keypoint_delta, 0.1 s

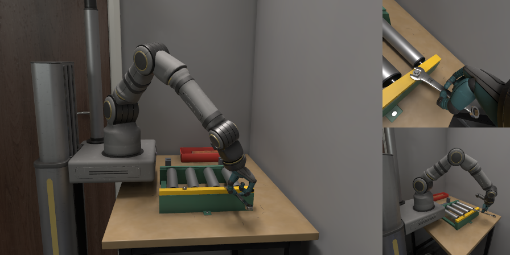R 142 389 851, -25 96 13, 96 22 18, 3, tips 15 28 91, 15 48 93, 6 38 53. Base. Camera 465, 0 21 98, 100 -1 0

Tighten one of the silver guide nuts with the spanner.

R494509485468480532457486519t500499500i500499500m500500500 B500500500
